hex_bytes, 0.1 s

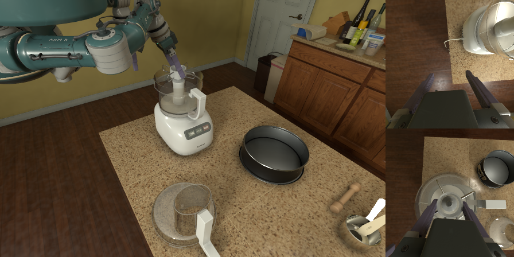R -50 333 703, 34 92 18, 48 0 -88, 60. L -246 351 803, 0 100 0, 55 0 -84, 80. Camera 629, 1 66 75, 100 -1 0

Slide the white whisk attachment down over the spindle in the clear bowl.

7E580184B80080080060E800800800800800800000
